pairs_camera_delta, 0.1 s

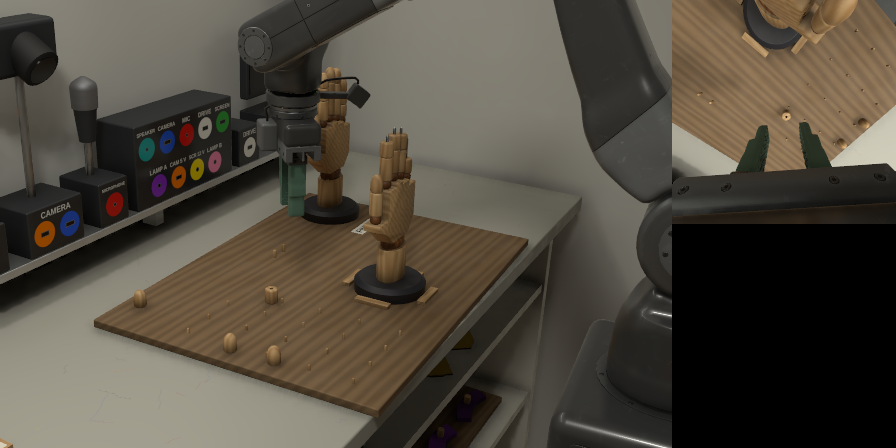R -59 -30 1208, -3 93 37, 29 37 -89, 34. Base. Camera 585, 3 -93 -38

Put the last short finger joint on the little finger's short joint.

position x=-16 y=+33 z=+6 rotation rx=-0.3 ry=+8.4 rz=+3.3 | base forward=+0 left=+0 turn_left=+0.0
